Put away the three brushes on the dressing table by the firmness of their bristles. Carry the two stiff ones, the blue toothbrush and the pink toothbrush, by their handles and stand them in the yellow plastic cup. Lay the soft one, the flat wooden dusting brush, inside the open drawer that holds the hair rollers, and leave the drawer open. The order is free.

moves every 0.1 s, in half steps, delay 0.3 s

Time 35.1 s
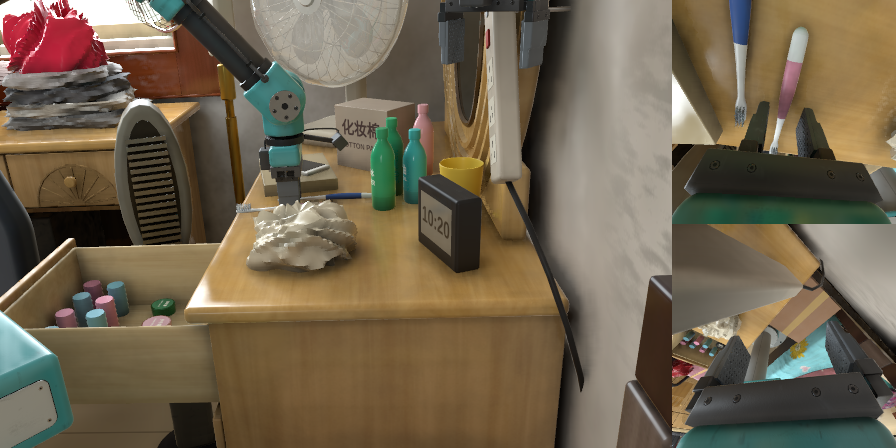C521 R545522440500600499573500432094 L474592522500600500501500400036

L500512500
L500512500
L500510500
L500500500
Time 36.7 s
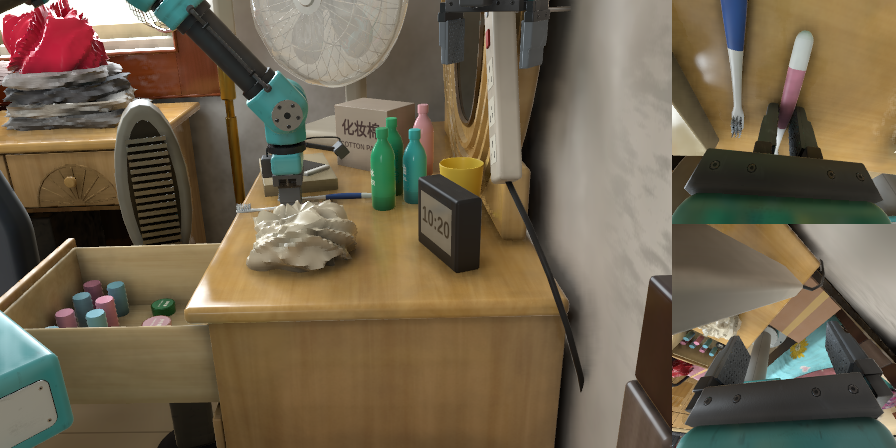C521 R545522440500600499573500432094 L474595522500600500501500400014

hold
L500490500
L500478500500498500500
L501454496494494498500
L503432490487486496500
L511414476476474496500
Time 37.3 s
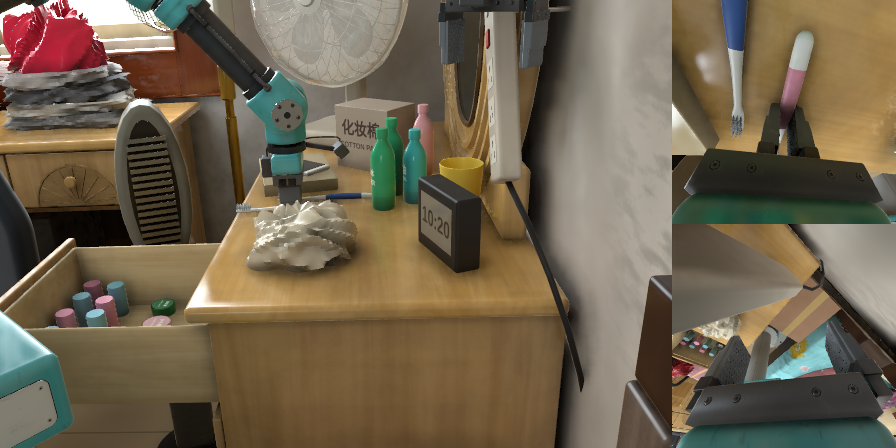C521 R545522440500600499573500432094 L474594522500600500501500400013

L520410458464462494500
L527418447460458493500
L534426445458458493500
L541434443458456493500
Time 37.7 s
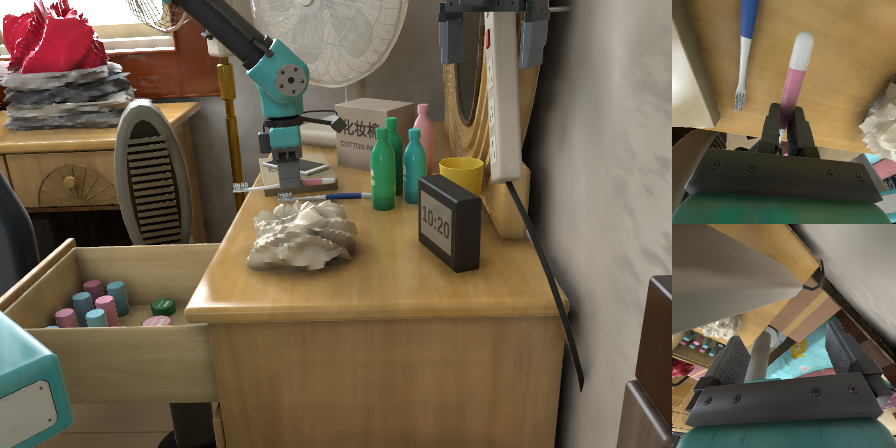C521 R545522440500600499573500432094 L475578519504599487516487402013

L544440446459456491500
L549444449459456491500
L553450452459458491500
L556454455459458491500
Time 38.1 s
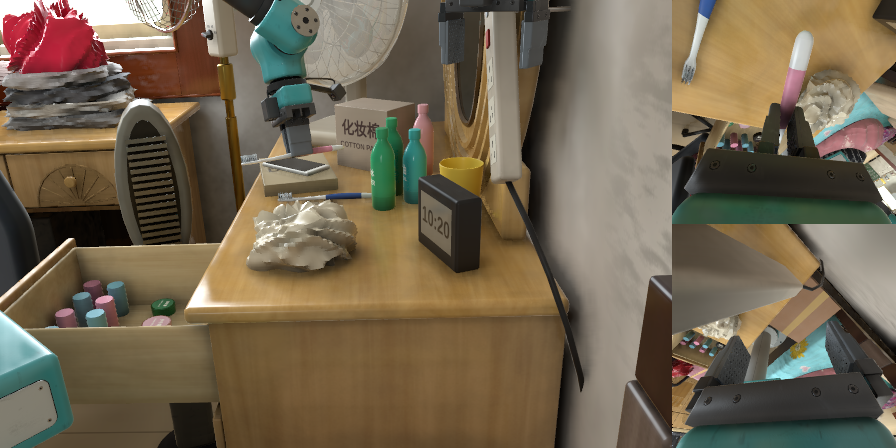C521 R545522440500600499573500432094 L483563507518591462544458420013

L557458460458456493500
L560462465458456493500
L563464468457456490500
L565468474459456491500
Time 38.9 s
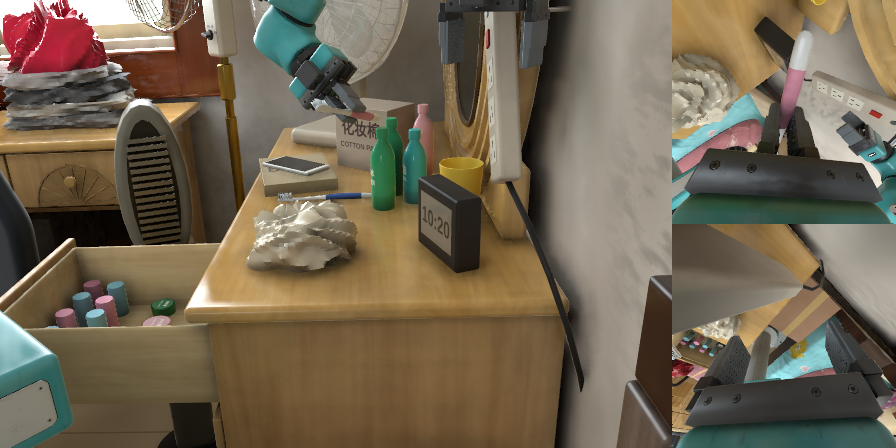C521 R545522440500600499573500432094 L508544490561555443565424496013

L568486500458456493500
L569488507458454493500
L566492508459454491500
L567496514459454491500
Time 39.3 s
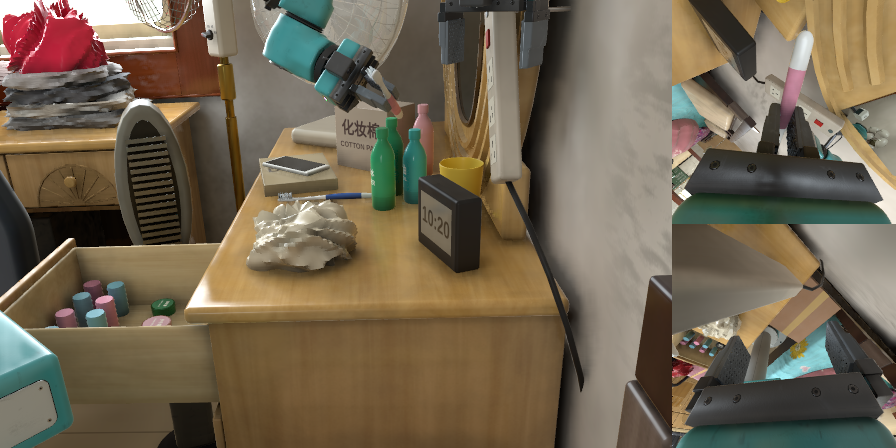C521 R545522440500600499573500432094 L523539488581534452554426539013

L563500520461456491500
L560506523461458491500
L555512526460458493500
L548518528462458494500
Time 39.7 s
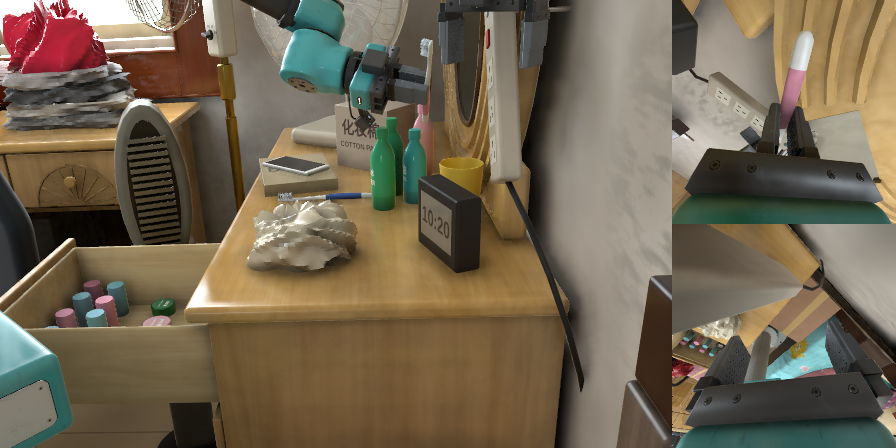C521 R545522440500600499573500432094 L537537490595517475531441574013

L540522528465460492500
L527526522471468494500
L514524516478476496500
L506518510487484496500
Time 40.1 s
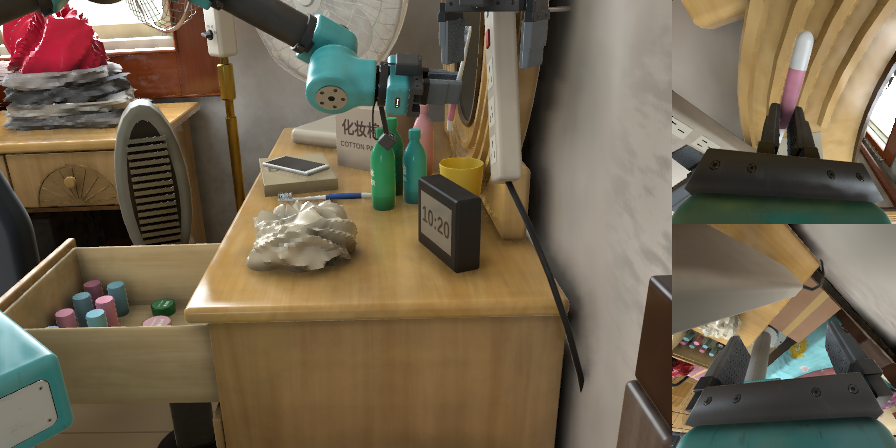C521 R545522440500600499573500432094 L549539496600509501502464593013

L502514507492490498500
hold
hold
hold
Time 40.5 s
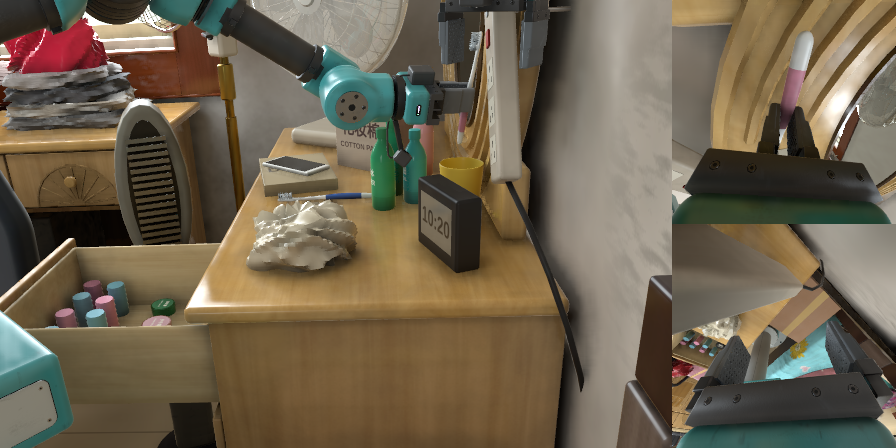C521 R545522440500600499573500432094 L552543499598507516486478596013

L500508500
L500516500498500499500
L500528500
L499538502
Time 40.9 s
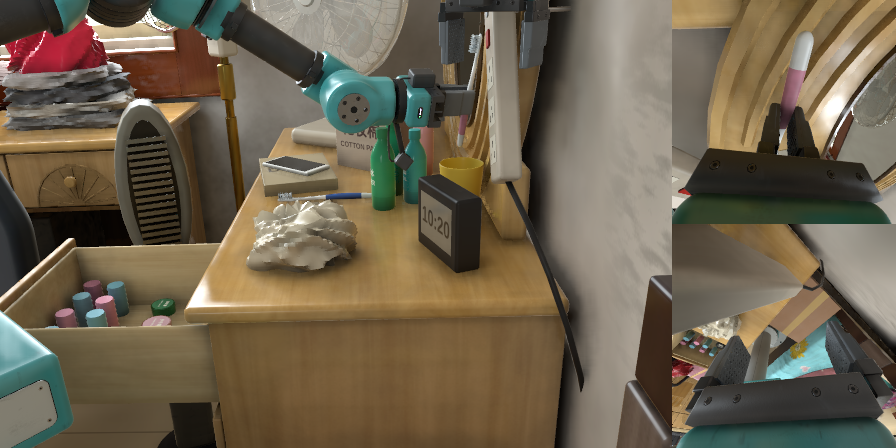C521 R545522440500600499573500432094 L552544499598507517485478596013

L499544504
L499546504
L499546502
L499540504
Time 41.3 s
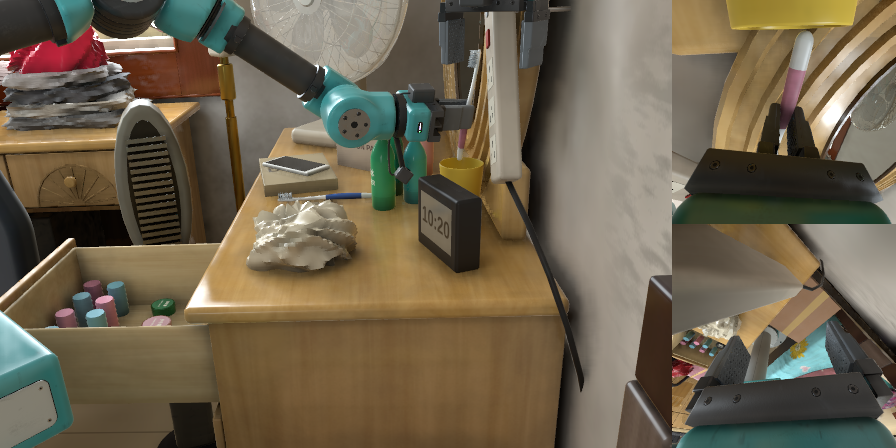C521 R545522440500600499573500432094 L551552500598507517485479597013

L499534504
L499526504
L498518501
L498510501500500500510
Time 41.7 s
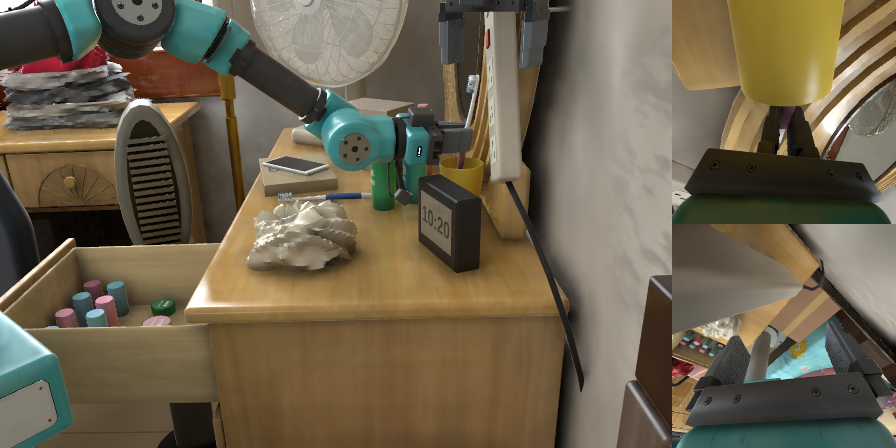C521 R545522440500600499573500432094 L551561501598506517485479597013

L500504500500500500509
hold
hold
hold
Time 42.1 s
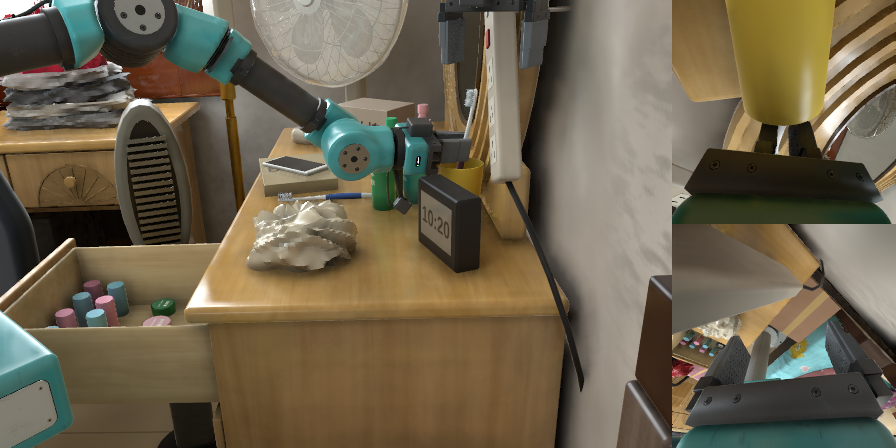C521 R545522440500600499573500432094 L551563501598507517485479597022

hold
hold
hold
hold
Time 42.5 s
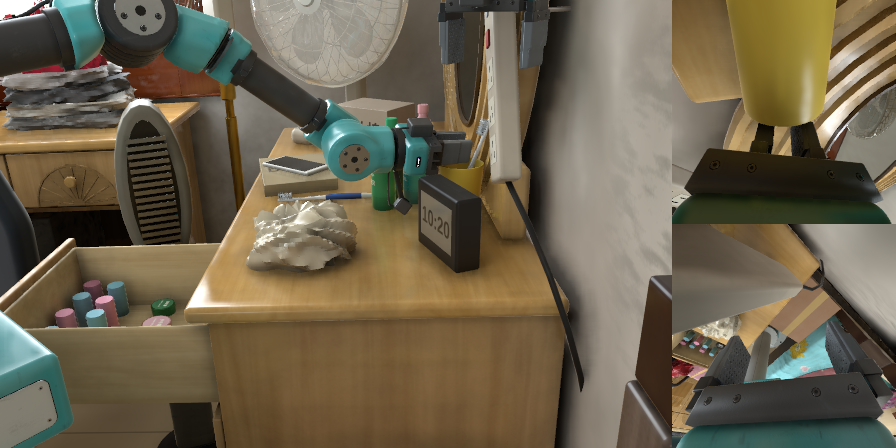C521 R545522440500600499573500432094 L551563501598507517485479597022

hold
hold
L492494500
L484488498
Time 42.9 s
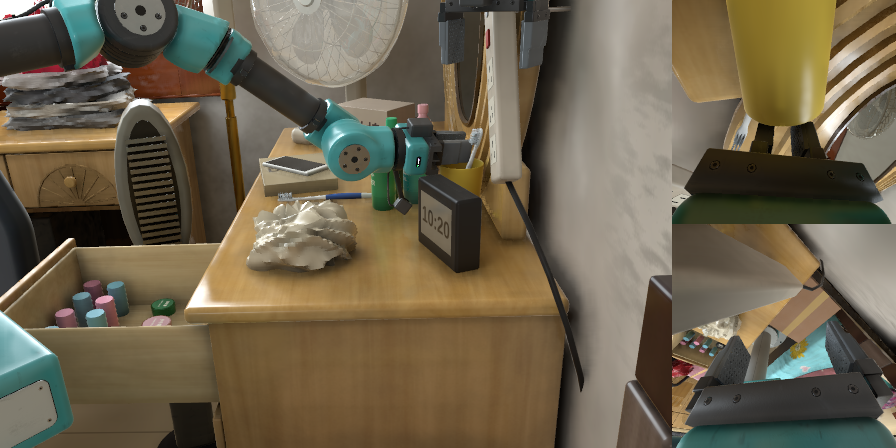C521 R545522440500600499573500432094 L551563501598507517485479597022

L470476496
L457470490504506501514
L450472486520520503500
L447484483534536505500
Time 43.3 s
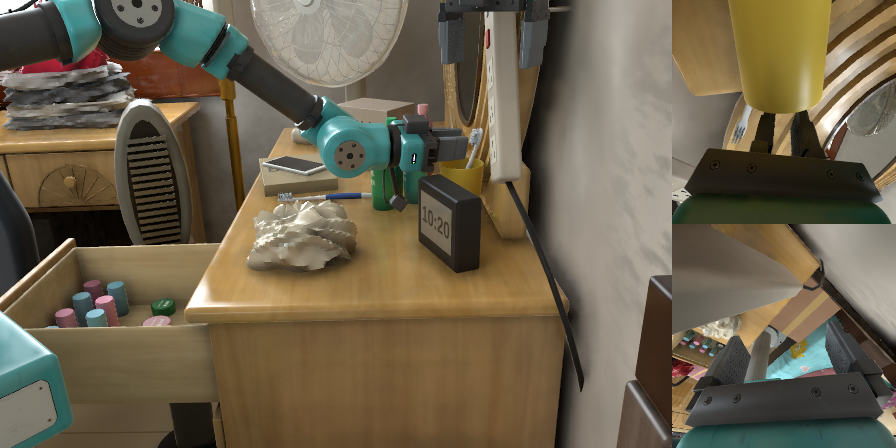C521 R545522440500600499573500432094 L547561500598507517485479597022

L444492485538542506500
L440500485539544509500
L442506486541546509500
L442510492542546507500
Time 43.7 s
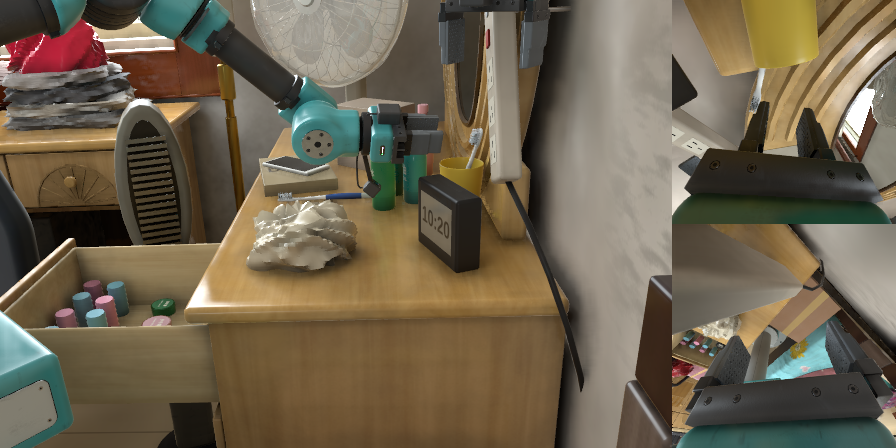C521 R545522440500600499573500432094 L536556497600508497506460591036

L443514497542546507500
L442516500542546507500
L445516505542544507500
L447518510543544508500
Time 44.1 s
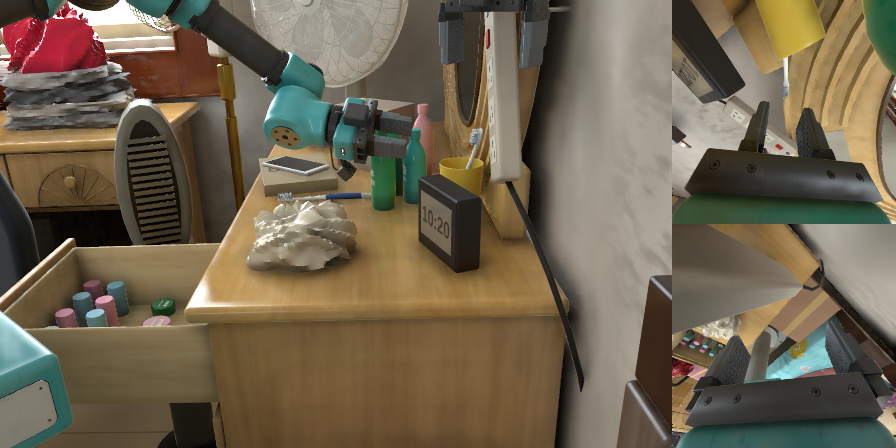C521 R545522440500600499573500432094 L523558494593519468536436568036

L453520514543544510500
L453520518541546509500
L455522521542546507500
L458524526542544507500
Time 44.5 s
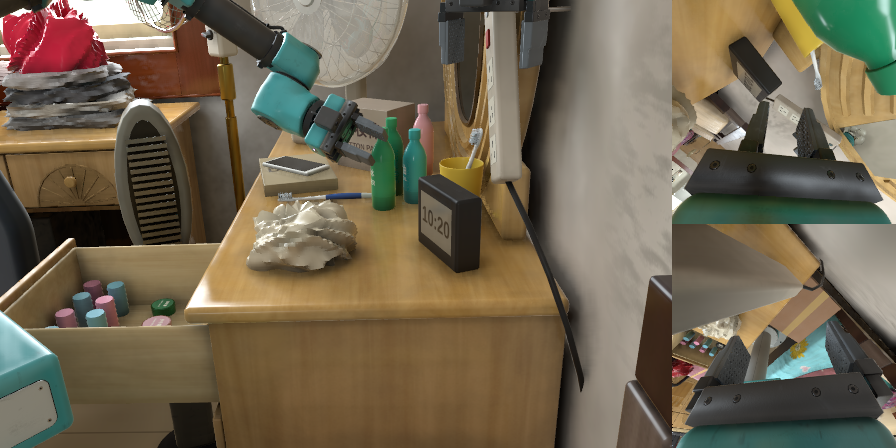C521 R545522440500600499573500432094 L511561496577537448557423530036

L462524531542544507500
L465524536543544508500
L468526539543544508500
L472526542542544507500
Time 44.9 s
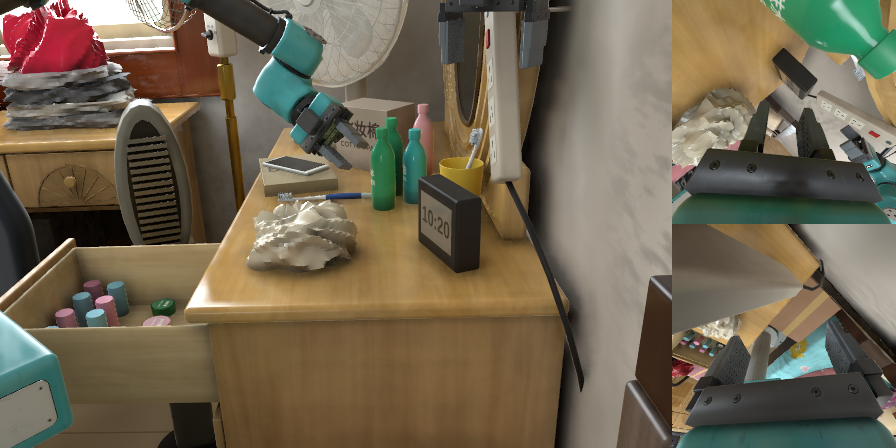C521 R545522440500600499573500432094 L502566501556557440563424486036

L475528547542544507500
L478528548543544508500
L484530552543544508500
L487528554542544507500
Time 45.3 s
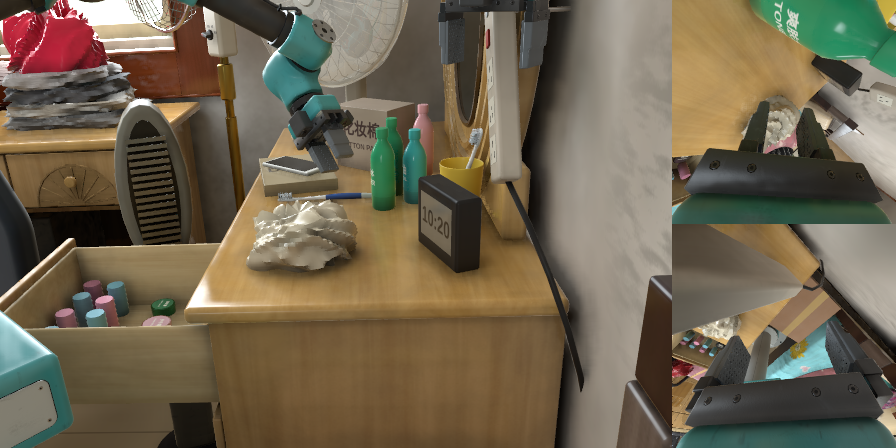C521 R545522440500600499573500432094 L495571510533577446555438444036

L491532556542544507500
L495534557543544508500
L498538553542542507500
L501540550540540507500
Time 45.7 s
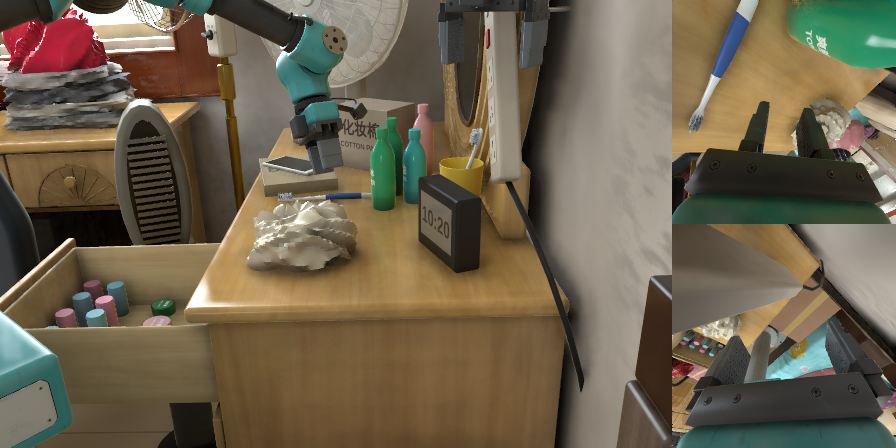C521 R545522440500600499573500432094 L492578522513593465533462414036

L503540540536536506500
L505536528528530504500
L504528516520520501500
L502520507512512501500
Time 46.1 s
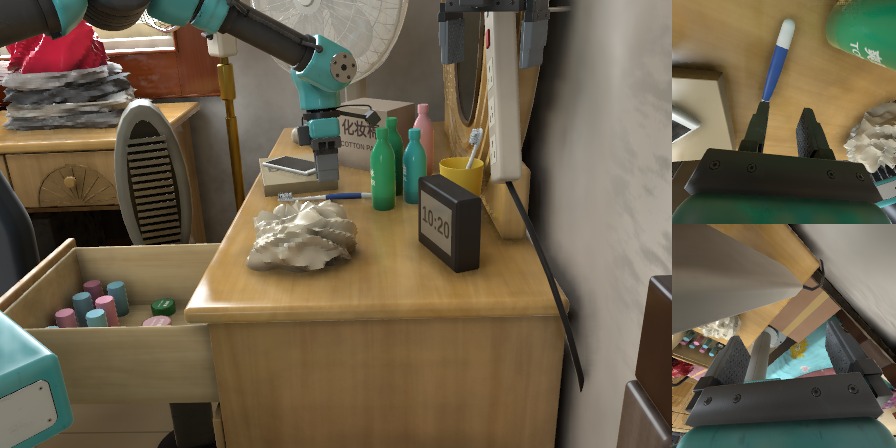C521 R545522440500600499573500432094 L491586532501599490507490401036

L501510502
hold
hold
hold
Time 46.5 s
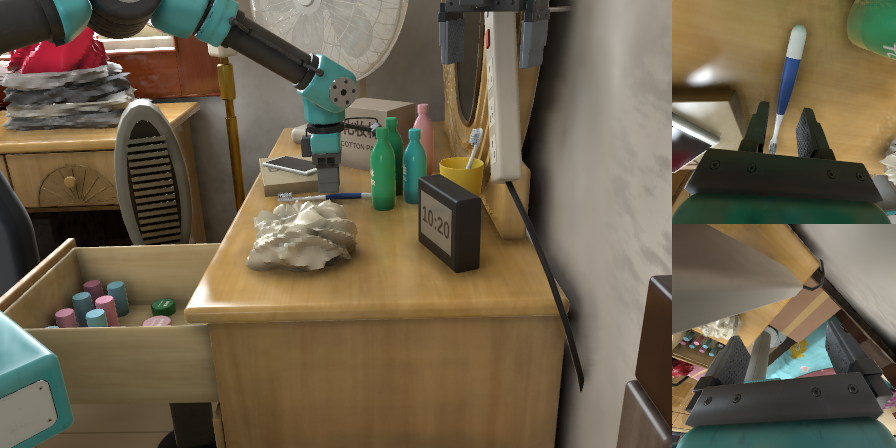C521 R545522440500600499573500432094 L492590534500600499496499400036

L501504502
L503508503502500499500
L503512503
L503510503
L503512503
L502512501
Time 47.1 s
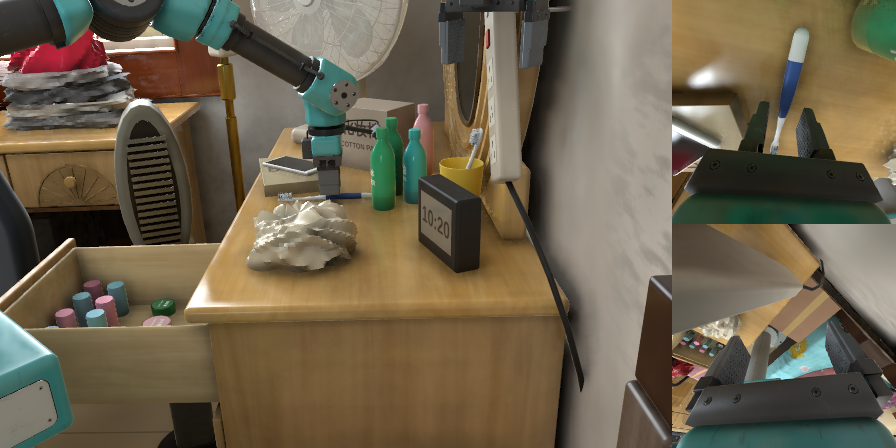C521 R545522440500600499573500432094 L492591534500600500496500400036

L500512500
L500510500
L500512500
L500512500
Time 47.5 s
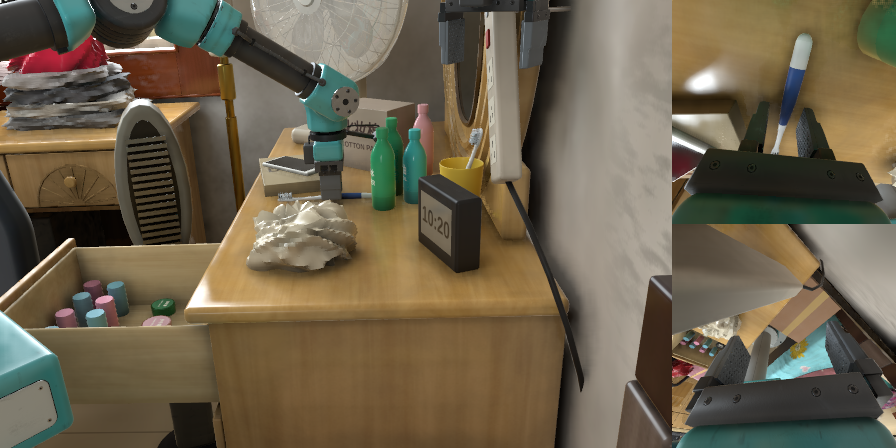C521 R545522440500600499573500432094 L493594535500600500496500400036

L500500500
hold
hold
hold
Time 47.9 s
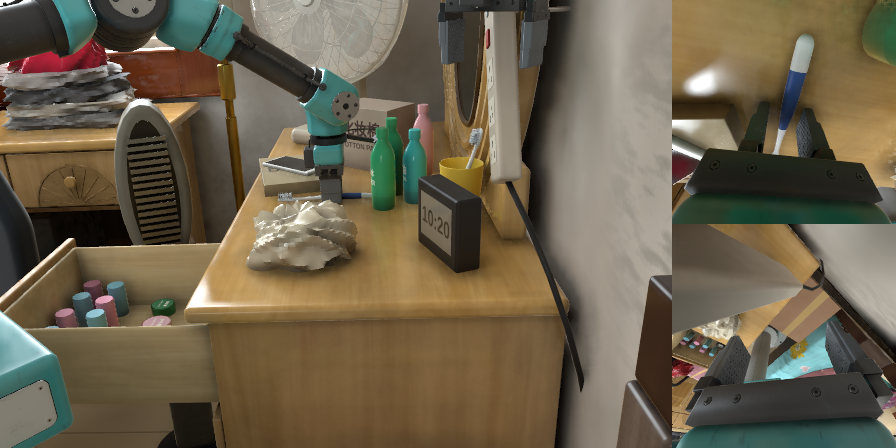C521 R545522440500600499573500432094 L493595535500600500496500400036

hold
hold
L500500500500500500464
hold
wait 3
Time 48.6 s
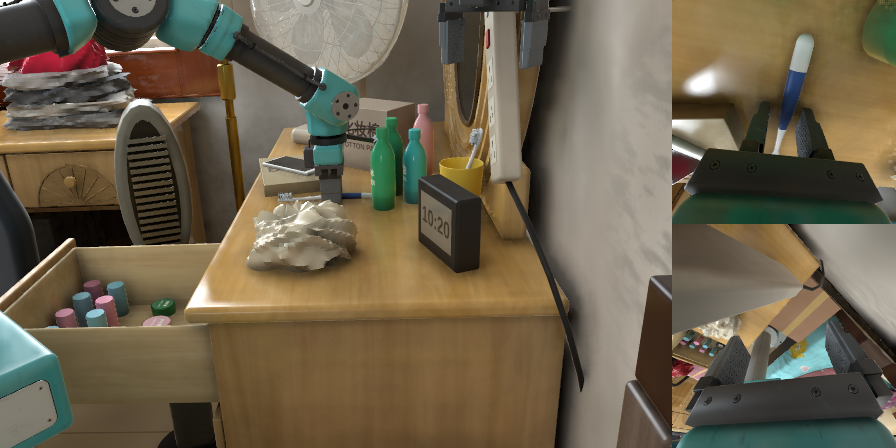C521 R545522440500600499573500432094 L493595535500600500496500400025

hold
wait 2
L499492502
L500478500
L501454498496498499500
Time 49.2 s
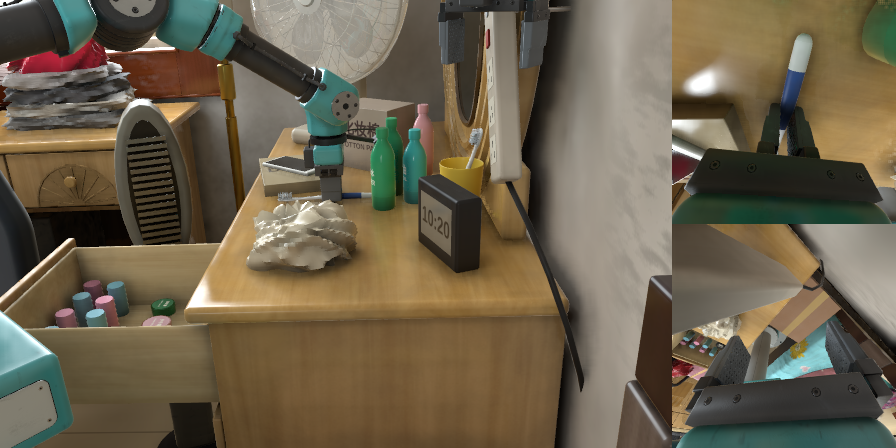C521 R545522440500600499573500432094 L493595535500600500496500400013

L500430494492492500500
L500406484482482499500
L502388471472472496500
L503388459464466496500
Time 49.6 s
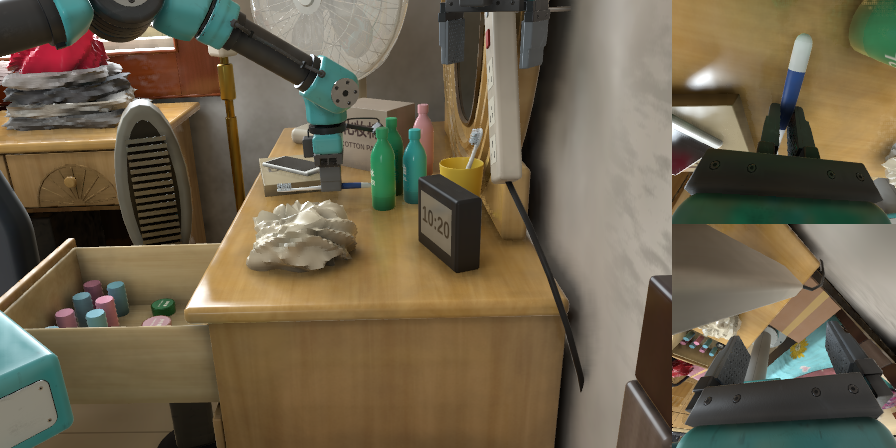C521 R545522440500600499573500432094 L493586534501600498499498400013

L503394451460462495500
L509402446458460495500
L514410444456458494500
L517424445457460496500
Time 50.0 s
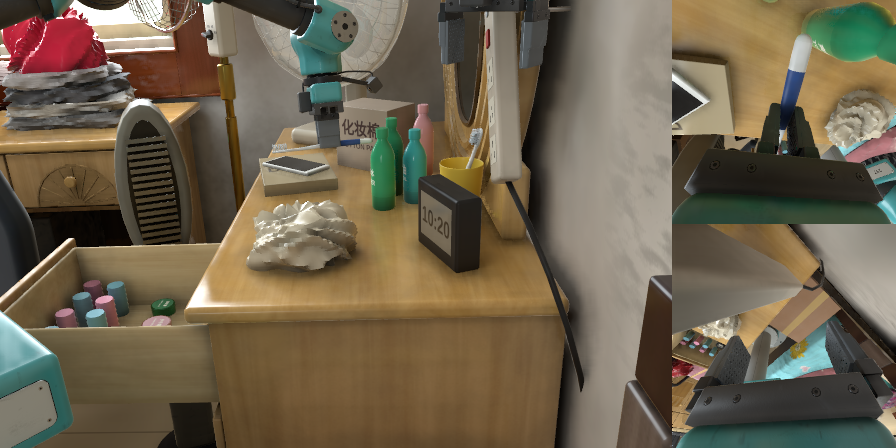C521 R545522440500600499573500432094 L493562526507597475522474406013

L521430448458460495500
L525440447456458494500
L526444451456458494500
L529454454458460495500
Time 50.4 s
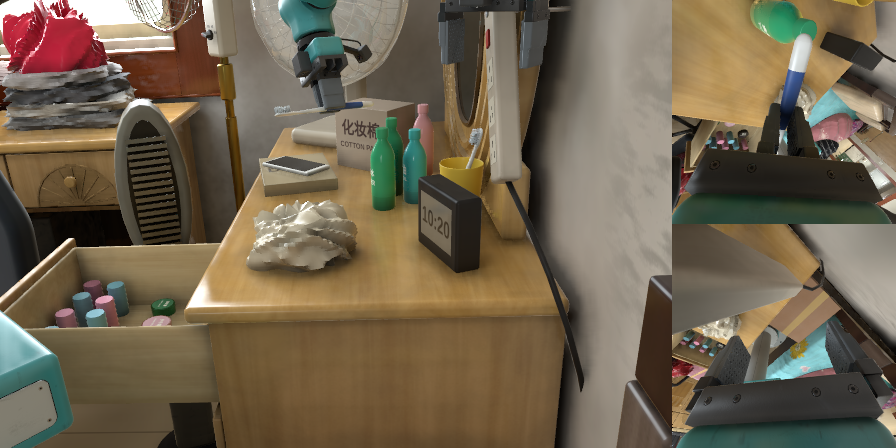C521 R545522440500600499573500432094 L497545514522584451546447429013

L534458460458460495500
L538466461458460495500
L539470465458460495500
L542474470458458495500
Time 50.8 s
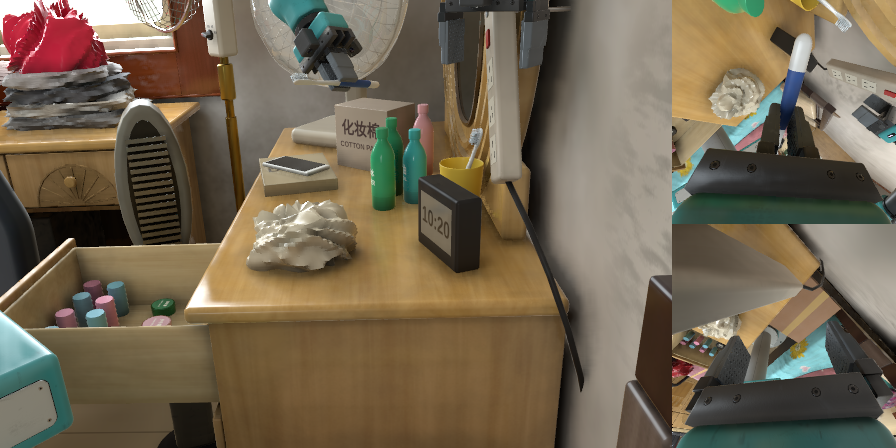C521 R545522440500600499573500432094 L503534504543565438560428466013

L542480474458458495500
L546486477458458495500
L547492480458458495500
L550498485460460495500
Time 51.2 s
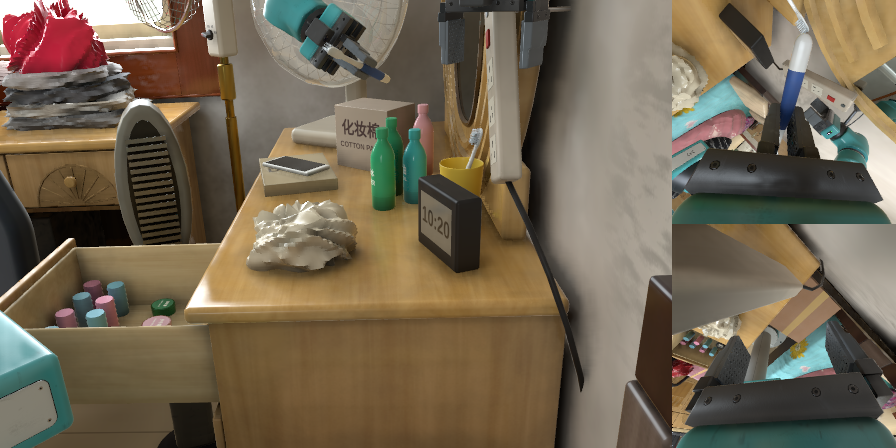C521 R545522440500600499573500432094 L512528498564544437561421508013

L551504489458458495500
L551510495458458495500
L552516498458458495500
L553520502458458495500
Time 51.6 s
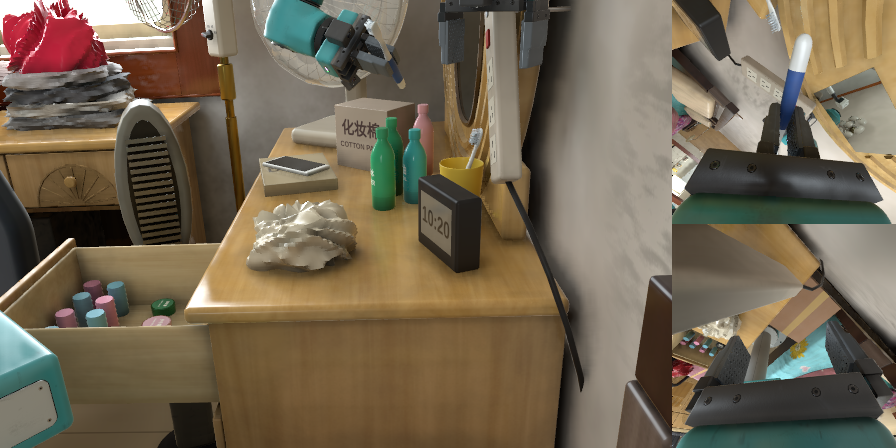C521 R545522440500600499573500432094 L523527494583524450550428548013

L550526506460460495500
L549532509460460495500
L548538513460458495500
L545542517460460495500
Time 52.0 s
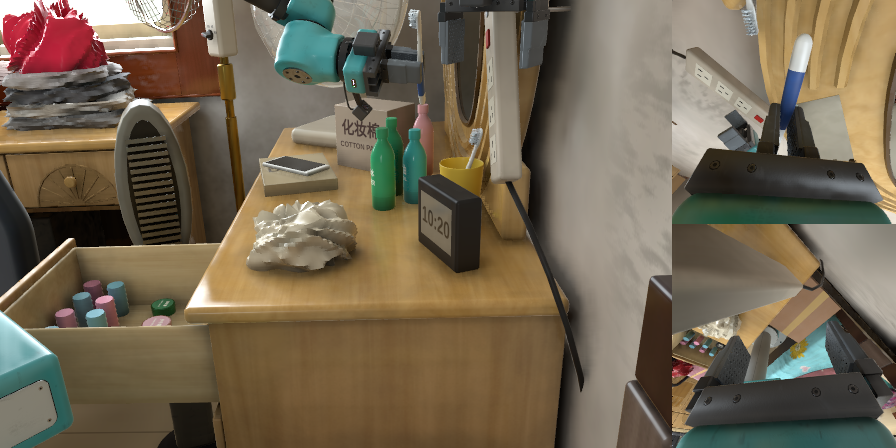C521 R545522440500600499573500432094 L534530494596508473527446580013

L539542517462464496500
L527540516469468498500
L515536513476474497500
L508528508482482497500
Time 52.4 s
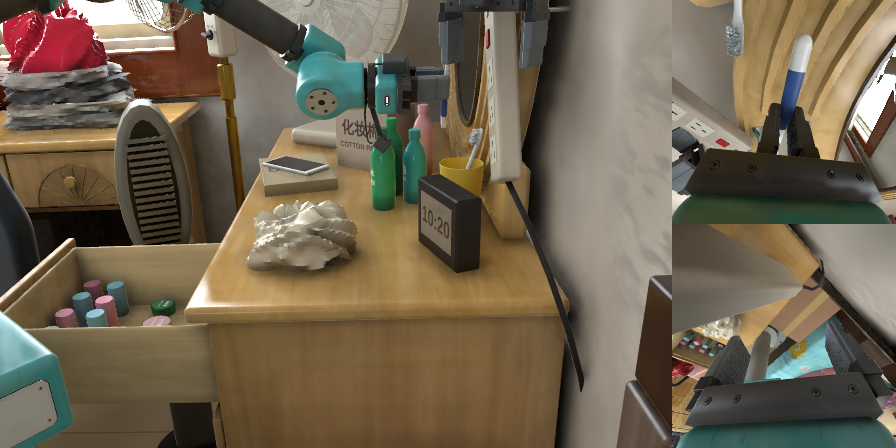C521 R545522440500600499573500432094 L544538497600500500500472596013

L503518505490490499500
hold
L500502500
hold
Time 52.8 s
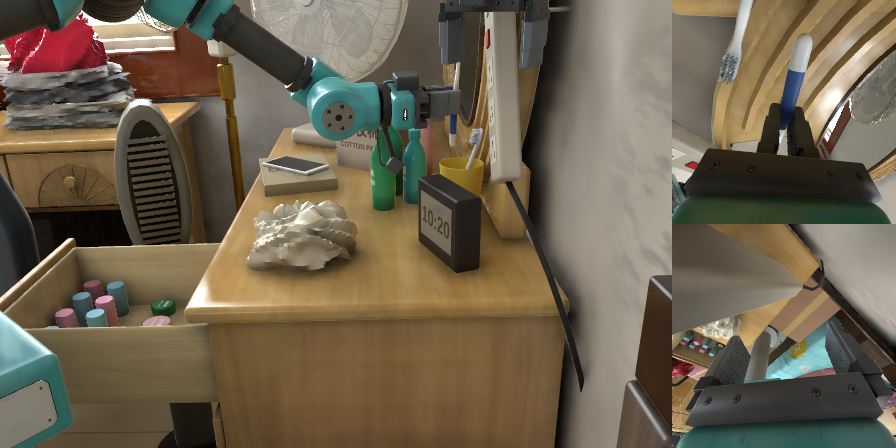C521 R545522440500600499573500432094 L547544499599500515486486598013

hold
L500508500
L500518500
L501536502499498498500
L501548504
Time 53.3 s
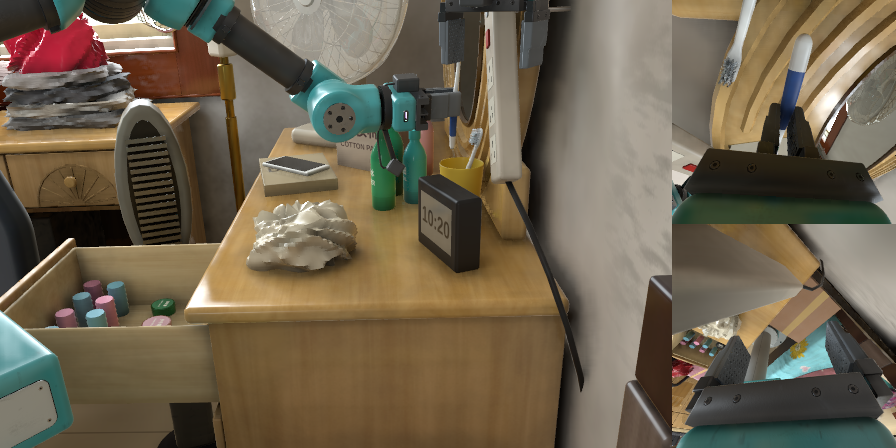C521 R545522440500600499573500432094 L547544499599500515486486598013

L499556504500498500500
L499552504
L499544502
L499536502
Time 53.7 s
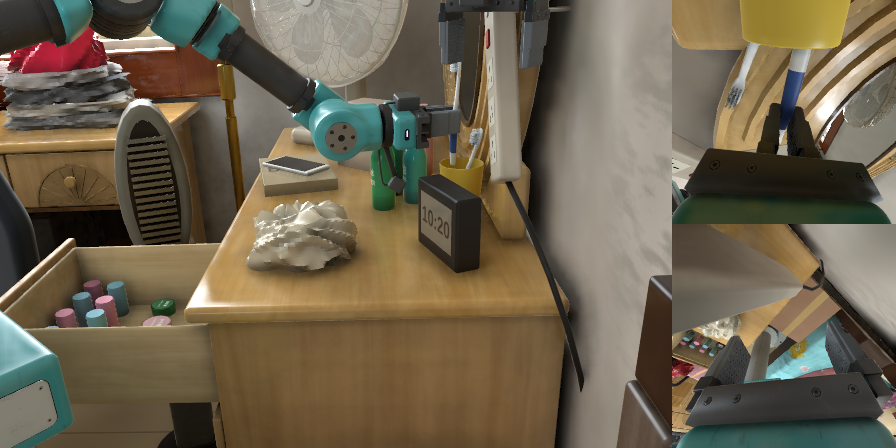C521 R545522440500600499573500432094 L547554500599500516484486598013

L499524502
L499512502500500500510
L500506500500500500509
hold
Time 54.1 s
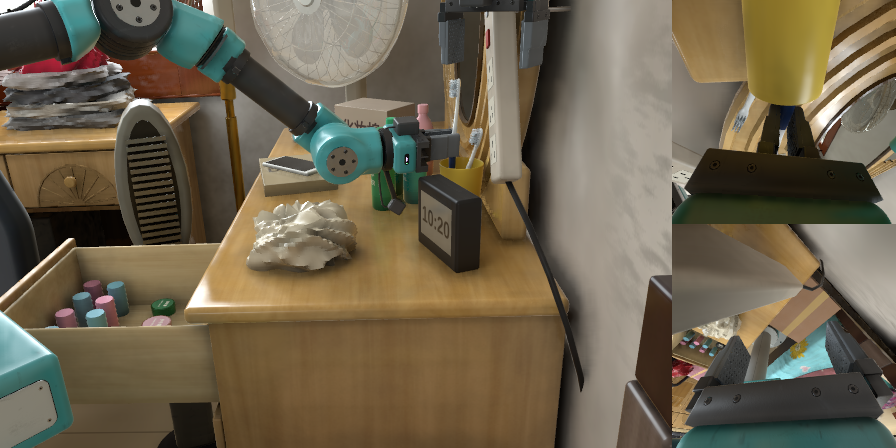C521 R545522440500600499573500432094 L546562500599500516484486598013

hold
hold
hold
L492496500
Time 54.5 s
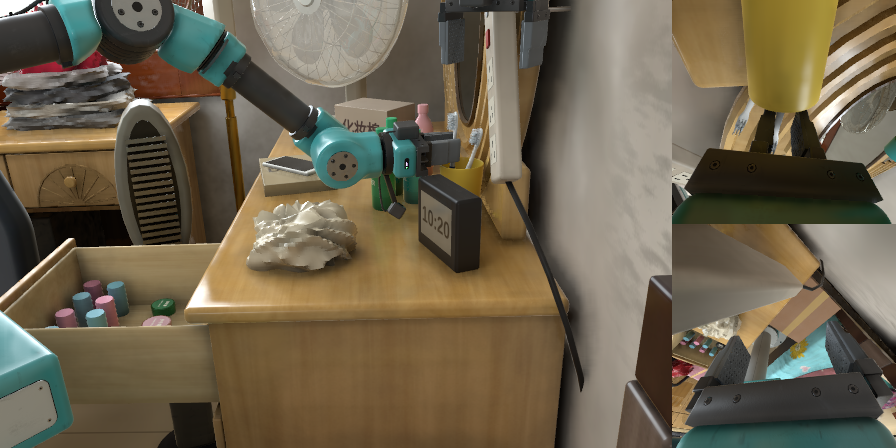C521 R545522440500600499573500432094 L546563500599500516484486598022

L482494497
L470488496
L454482493500500500540
L430470491500500500540
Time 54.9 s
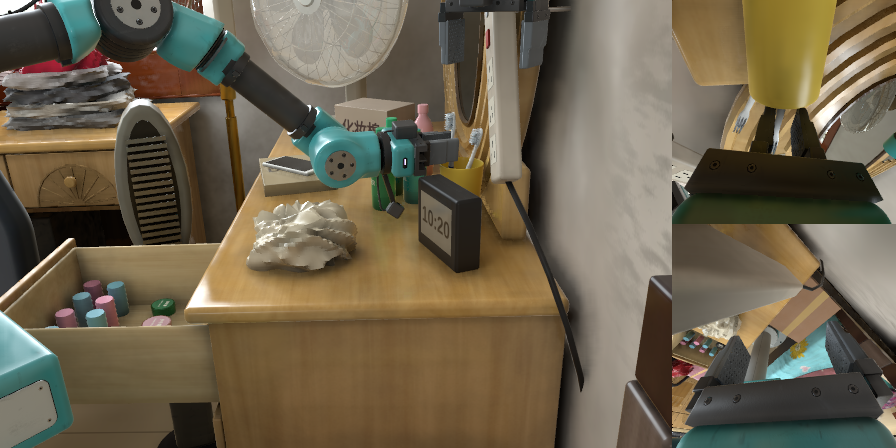C521 R545522440500600499573500432094 L545562500599500516484486598022

L414458487500500500540
L413448486500500500540
L416444487500502500540
L430448489500502500540
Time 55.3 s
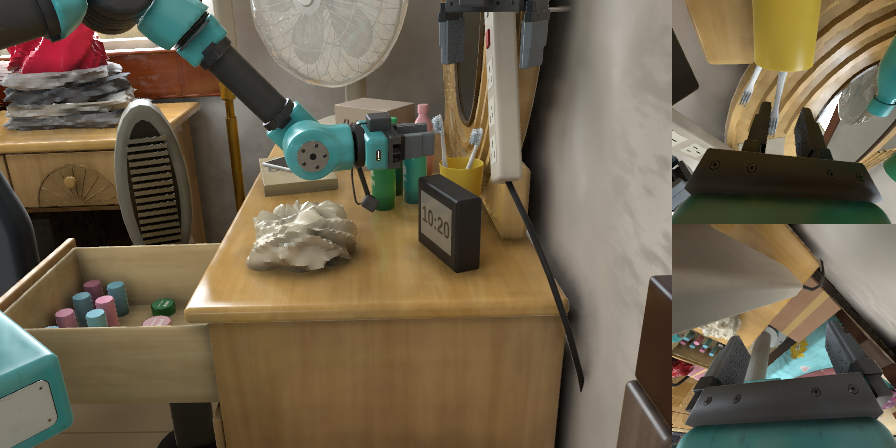C521 R545522440500600499573500432094 L530556498599500516484486598041

L444456491500500500535
L465470492
L478482496
L490492497
